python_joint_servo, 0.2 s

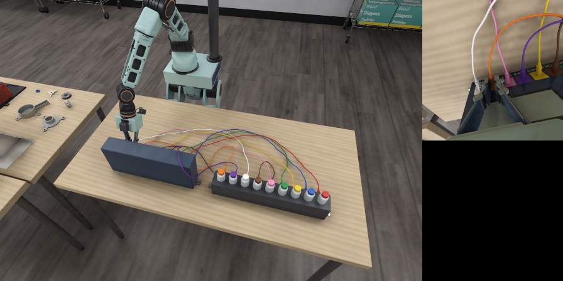R joints -11 38 -26 112 48 24 -50, 560 -84 60, 28 -1 -96, 1 100 -1, 11. Torso joints 330. Base. Camera 1146 469 936, -63 -19 -75, -26 97 -3
arm.servo_j([-0.195, 0.660, -0.462, 1.946, 0.836, 0.414, -0.874])
arm.gripper.move(0.011)
torso.move(0.330)
base.move(0.000, 0.000, 0.000)

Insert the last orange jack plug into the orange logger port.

arm.servo_j([-0.197, 0.655, -0.464, 1.953, 0.833, 0.414, -0.873])
arm.gripper.move(0.026)
